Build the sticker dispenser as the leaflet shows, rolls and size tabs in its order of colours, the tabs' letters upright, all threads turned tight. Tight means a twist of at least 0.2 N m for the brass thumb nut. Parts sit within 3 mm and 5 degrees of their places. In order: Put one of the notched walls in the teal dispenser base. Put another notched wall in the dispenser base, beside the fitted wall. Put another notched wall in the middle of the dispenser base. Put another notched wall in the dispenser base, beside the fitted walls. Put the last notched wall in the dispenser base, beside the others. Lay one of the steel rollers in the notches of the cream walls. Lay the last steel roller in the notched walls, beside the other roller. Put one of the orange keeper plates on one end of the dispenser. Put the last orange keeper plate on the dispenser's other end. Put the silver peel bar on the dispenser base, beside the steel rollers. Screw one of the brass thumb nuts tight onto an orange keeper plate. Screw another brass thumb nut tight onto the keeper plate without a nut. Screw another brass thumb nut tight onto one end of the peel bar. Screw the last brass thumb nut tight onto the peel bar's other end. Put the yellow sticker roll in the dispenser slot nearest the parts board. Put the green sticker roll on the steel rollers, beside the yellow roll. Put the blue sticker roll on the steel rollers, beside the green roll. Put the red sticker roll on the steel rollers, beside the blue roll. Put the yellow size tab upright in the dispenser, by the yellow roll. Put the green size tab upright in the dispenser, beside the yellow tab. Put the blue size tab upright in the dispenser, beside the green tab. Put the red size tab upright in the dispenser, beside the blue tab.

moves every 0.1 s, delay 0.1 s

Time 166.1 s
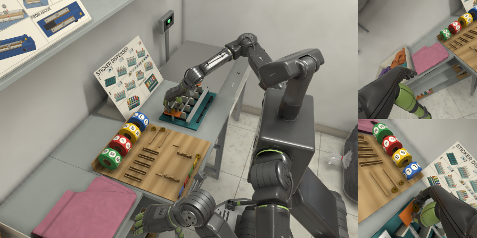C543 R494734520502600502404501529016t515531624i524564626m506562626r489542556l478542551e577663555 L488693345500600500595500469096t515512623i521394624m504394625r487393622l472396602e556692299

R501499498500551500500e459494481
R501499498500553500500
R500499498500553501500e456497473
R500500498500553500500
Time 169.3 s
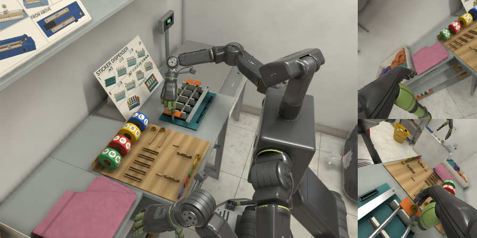C543 R494732520502600502509502400030t515524624i524569625m506570625r490540566l478539559e557673545 L488693345500600500595500469096t515512623i521394624m504394625r487393622l472396602e556692299

R501504499501448500500
R501504500501449500500t500504500i500496500m501495500e463499465
R501503501501457499500t500510500i500491500
R500500501502469499500t500504500i500496500m500495500
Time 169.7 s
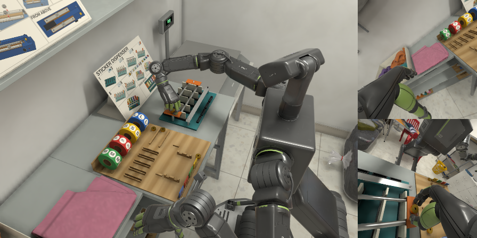C543 R494734519502600501576499434026t515526624i524567625m506567625r490540566l478539559e542674532 L488693345501600500595500469096t515512623i521394624m504394625r487393622l472396602e556692299

R501500501502483500500t500504500i500496500m500495500
Rt500501500i500498500m500499500
R501500502t500506499i499496499m500498499r500500499
Rt501510497i499494498m500497498r500500497l501500497
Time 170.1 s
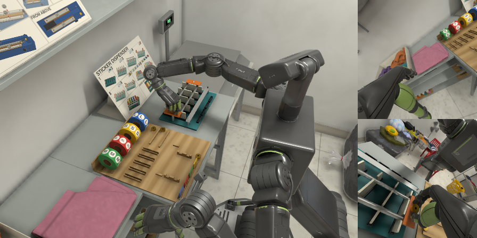C543 R494734520503600502588499452019t515529625i524564626m506563626r490540566l478539559e540674529 L488693345500600500595500469096t515512623i521394624m504394625r487393622l472396602e556692299

Rt501507498i499495499m500497499
Rr500500497
R501499501500505500500i499495499r500500497l501501498
R501498501500515500500l501501498
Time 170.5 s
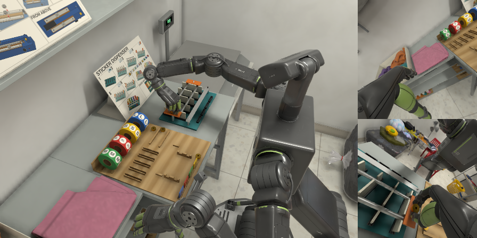C543 R493734520503600502587499451018t515531624i524564626m506563625r490540563l479539556e541674530 L488693345500600500595500469096t515512623i521394624m504394625r487393622l472396602e556692299

R501498502500528501500r500500497l500501498
R501498502500540501500e523498525
R501497502500549501500t501507498m500497498r500501497l500500498
R501496502500553501500t502508498i499494498m500496498l500501498
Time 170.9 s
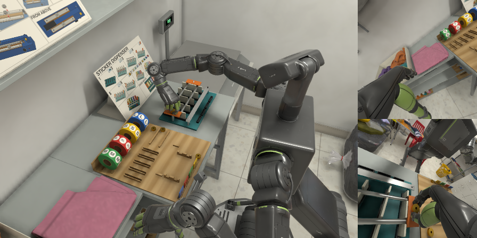C543 R494734520503600503546501411018t515531624i524564626m506564625r490540559l479540554e550674540 L488693345500600500595500469096t515512623i521394624m504394625r487393622l472396602e556691299

R501496502500553501500t502509498i499493498r500501498l500501498e544495533
R501495502500552502500m499495498r500501498e545490529
R502495501499551502500l500501499e546491525
R502495501499551502500r500501499e544491520
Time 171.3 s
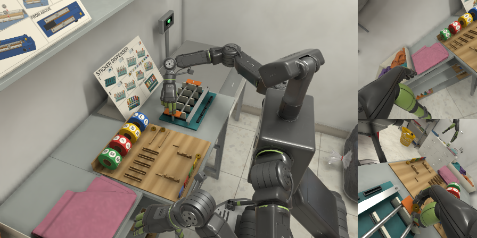C543 R494734520503600503469504405017t515532624i524565626m506563625r490542557l478542552e569671552 L488693345500600500595500469096t515512623i521394624m504394625r487393622l472396602e556692299

R501495501499548502500i498492497r500501499e535486513
R501495500499541502500e526481507
R501495500500536501500e518480503
R501496500500533501500e511480500
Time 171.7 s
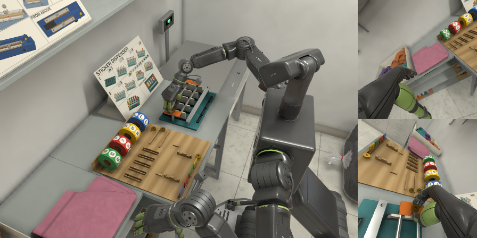C543 R494734520503600502422504438017t515532624i524565626m506563625r490542556l478542551e580664556 L488693345500600500595500469096t515512623i521394624m504394625r487393622l472396602e556692299

R501496499500531501500e508486500
R502497498500529501500e504499501
R502497499500529500500
R502498499500532500500e495502499
